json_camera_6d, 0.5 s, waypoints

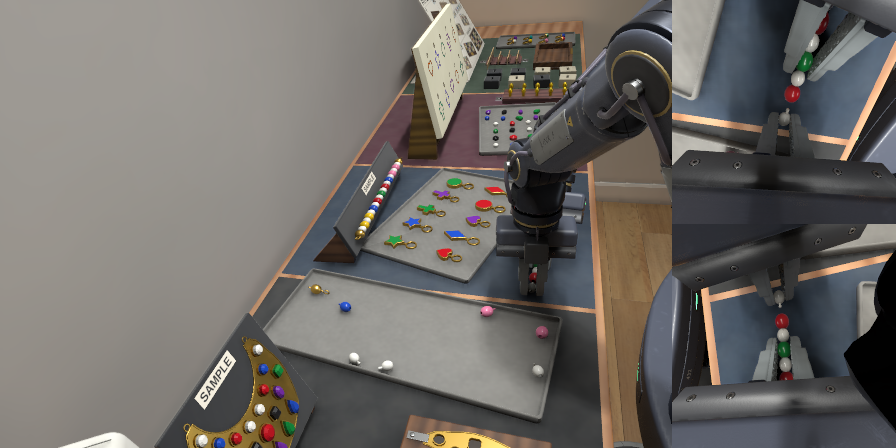R 344 64 909, -15 99 3, -87 -15 46, 15. L 313 99 857, 14 84 53, 96 1 -28, 13. Base. Camera 1440, -14 -84 -53
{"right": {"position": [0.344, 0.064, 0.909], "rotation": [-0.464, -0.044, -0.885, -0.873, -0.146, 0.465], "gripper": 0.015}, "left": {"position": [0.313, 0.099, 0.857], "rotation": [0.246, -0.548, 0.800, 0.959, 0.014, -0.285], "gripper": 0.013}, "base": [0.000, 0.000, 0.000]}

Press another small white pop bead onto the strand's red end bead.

{"right": {"position": [0.344, 0.064, 0.909], "rotation": [-0.463, -0.044, -0.885, -0.873, -0.147, 0.464], "gripper": 0.000}, "left": {"position": [0.315, 0.100, 0.862], "rotation": [0.239, -0.547, 0.802, 0.961, 0.018, -0.275], "gripper": 0.000}, "base": [0.000, 0.000, 0.000]}
